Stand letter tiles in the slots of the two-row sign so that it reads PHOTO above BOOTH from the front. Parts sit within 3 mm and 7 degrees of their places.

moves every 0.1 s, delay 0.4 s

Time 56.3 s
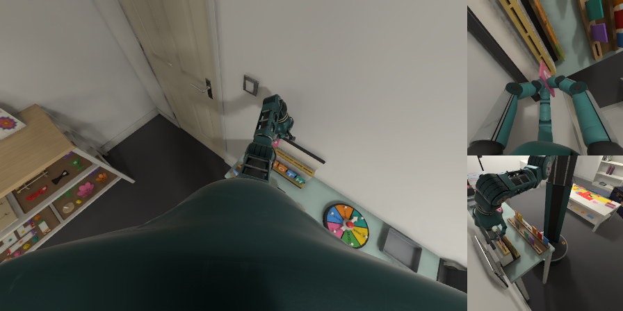C562 R558675369500600500401500516000t500494651i510506652m495503651e520615309

R500500500
hold
R500501499
R500506499501500500500
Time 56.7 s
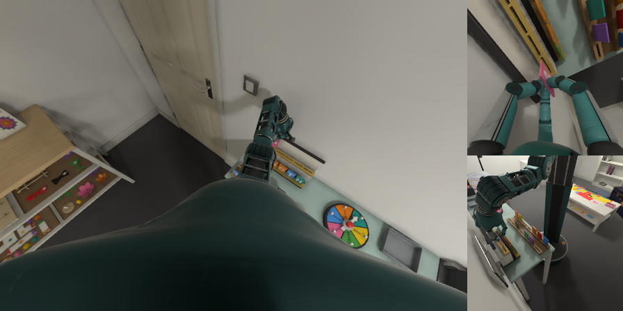C562 R558676370500600501401500516000t500494651i510506652m495503651e520615309

R500512500501499501500
R500513500
R500510500
R500507500
R500506500
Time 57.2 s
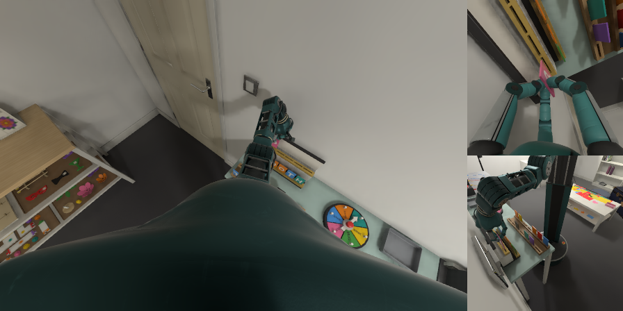C562 R558678369500600502401500516000t500494651i510506652m495503651e520615309

R500506500
R500507500
R500507500
R500505500
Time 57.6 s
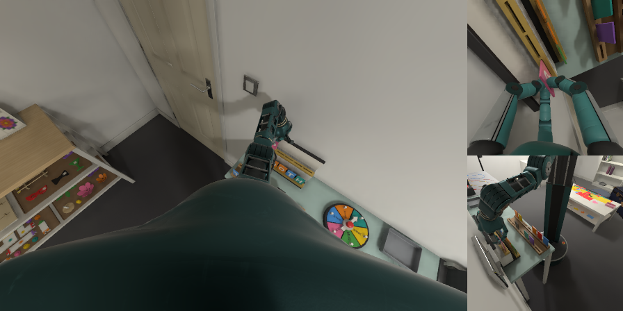C562 R558682369500600502401499515000t500494651i510506652m495503651e521615309

R500503500
hold
Rm533481468
hold
